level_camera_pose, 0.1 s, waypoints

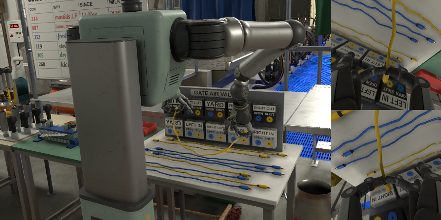R 314 541 1455, 11 95 29, -66 -15 74, 0, tips 0 -13 129, 23 77 145, 0 5 133, -23 77 145. L 26 463 1626, 21 95 25, -97 16 19, 1, tips 0 12 129, 23 -78 146, 0 -7 131, -23 -77 146. Base. Camera 668, -2 27 96, 100 6 0
R578635614511595529434485574000t500500500i500500500m500500500r500500500 L506616657521595525403516519001t500500500i500500500m500500500r500500500 B500500500

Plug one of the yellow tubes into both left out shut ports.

R576640619505595531424483563000t500514491m500478483 L514618657526594521407518532000t500489493m500519487
